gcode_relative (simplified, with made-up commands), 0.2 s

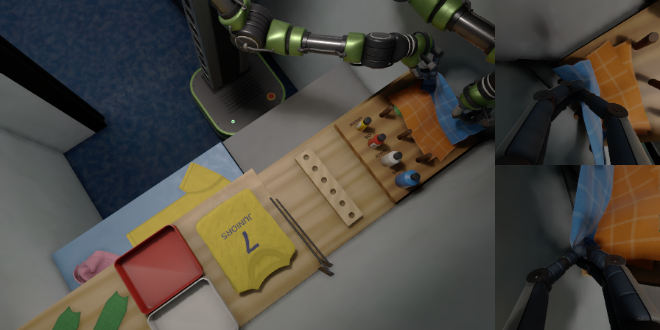R 628 298 463, 53 49 -69, 10 -84 -53, 0, tips 0 -7 146, 12 4 147, -12 4 148. L 801 279 475, 32 18 -93, -50 -80 -33, 0, tips 0 5 145, 12 1 146, -12 -5 147. Base. Camera 700 -405 1376, -16 10 -98, 57 82 0

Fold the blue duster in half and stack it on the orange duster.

T1 G91 G1 X-0.4 Y1.0 Z-6.4
T2 G91 G1 X-0.6 Y0.9 Z-4.6
